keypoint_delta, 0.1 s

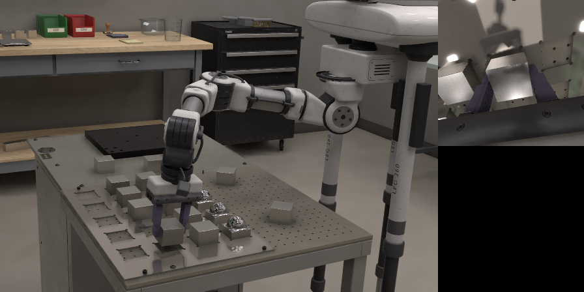R -88 573 1254, -10 99 2, -89 -8 -45, 51. Base. Camera 619, 1 29 96, 100 -4 0

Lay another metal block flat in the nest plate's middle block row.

R501508500491500495507502503 B500500500
